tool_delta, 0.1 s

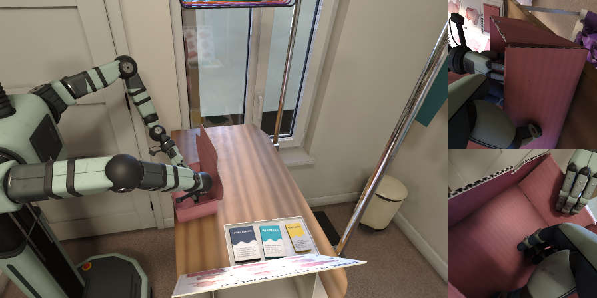R -105 784 693, 2 100 -3, -35 4 94, 58, tips 12 5 104, 18 74 106, 3 76 105, -10 75 102. L -154 756 837, 57 81 8, -29 11 95, 13, tips 11 -27 104, 15 -54 105, 4 -52 104, -10 -50 102. Base. Camera 1661, 1 60 80, 100 -1 0

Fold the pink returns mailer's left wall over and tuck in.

R504497511503502500501t500500500i500500499m500501502r500500500 L498500498503499500487t500473487i501519492m500508496r501505498 B500500500
